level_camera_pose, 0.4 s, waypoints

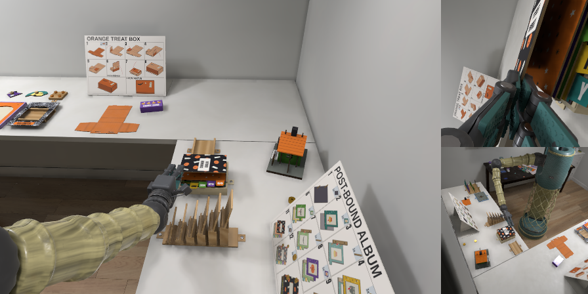R -153 658 699, 15 18 97, -1 98 -18, 1. Base. Camera 1603, -1 63 78, 100 1 0
R462665425515518597499598482001 B500500500

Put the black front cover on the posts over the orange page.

R462667425515518597499598482000
